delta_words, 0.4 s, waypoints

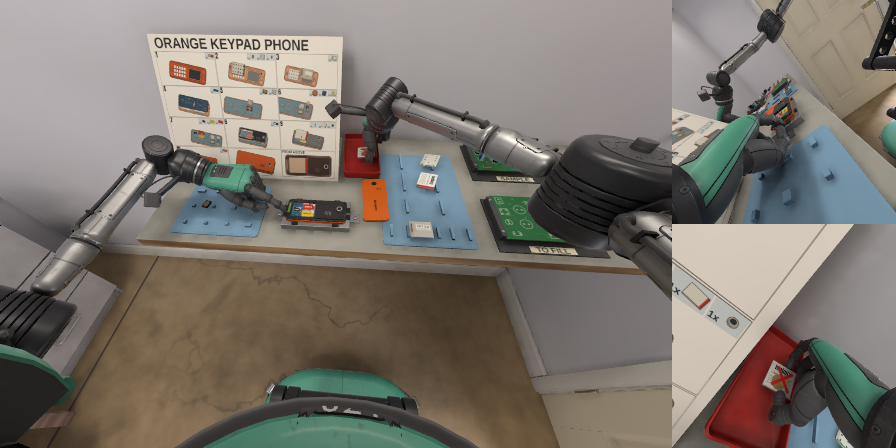R 86 420 553, 1 100 0, 6 0 100, 23, tips 17 20 107, 17 72 108, 6 45 63, -10 43 56, -22 41 51. L -176 434 366, 43 90 -2, -90 43 8, 0, tips 33 -78 94, 29 -109 122, 6 -40 64, -10 -38 59, -22 -37 55. Base. Head 5 46. Camera 430, -1 80 60, 100 1 0

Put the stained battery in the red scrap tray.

R down 8 away 2 ccw 1 close 15t500511496i501491497m500500501r500500500l500500500 L right 9 down 2 tipleft 1t500499500i500480489m500500500r500500500l501500500 B500500500
